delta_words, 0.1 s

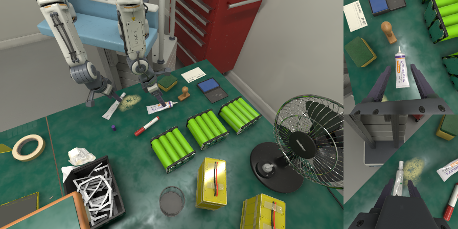R -238 653 527, 15 93 32, 92 -2 -39, 40. L -17 642 520, 34 93 10, 28 0 -96, 55. Camera 1456, 4 83 56, 100 -4 0

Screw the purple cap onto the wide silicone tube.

R right 3 up 34 near 43 tipnear 7 ccw 11 close 2 L right 0
